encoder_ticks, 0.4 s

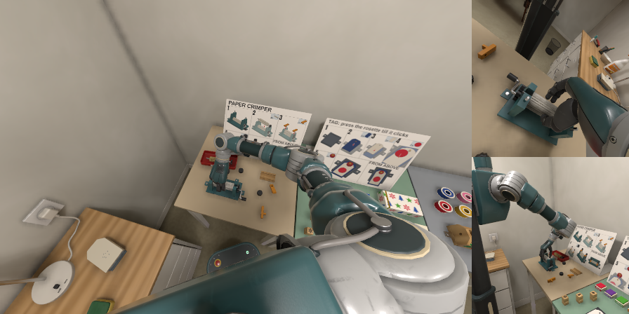R joints 45 25 -69 71 88 -88 -111, 427 -54 68, -1 1 -100, -85 52 1, 35, tips 15 22 124, 24 71 125, 7 71 125, -10 41 57, -22 41 52. Torso joints 871. Base. Head -17 57. Camera 121 -23 779, 52 -15 -84, -29 -96 0
2556,2334,1262,2854,3047,1043,786,35,15,22,124,24,71,125,7,71,125,-10,41,57,-22,41,52,871,0,0,2048,1857,2700

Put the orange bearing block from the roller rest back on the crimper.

2558,2340,1265,2868,3050,1038,795,42,15,18,124,24,75,125,7,75,125,-10,41,63,-21,39,59,871,0,0,2048,1857,2700
